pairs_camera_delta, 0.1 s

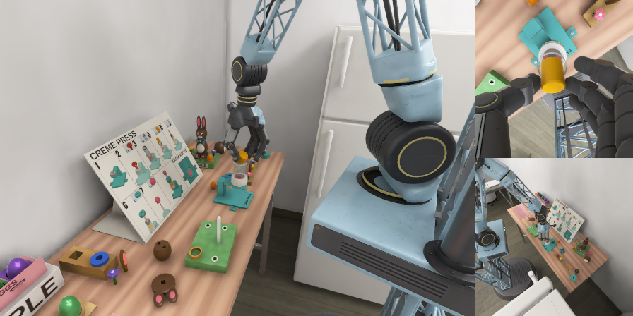R 21 -15 938, -5 88 47, 86 -21 47, 30, tips 0 -29 177, 30 35 178, 0 24 178, -30 34 178. Base. Camera 603, 3 -89 -45

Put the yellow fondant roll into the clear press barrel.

position x=-3 y=-3 z=+1 rotation rx=-3.4 ry=+1.4 rz=-3.2 grip=-15 thumb thumb_x=+0 thumb_y=+4 thumb_z=-1 index index_x=+0 index_y=+0 index_z=+0 middle middle_x=+0 middle_y=-7 middle_z=-2 ring ring_x=+0 ring_y=+0 ring_z=+0 | base forward=+0 left=+0 turn_left=+0.0
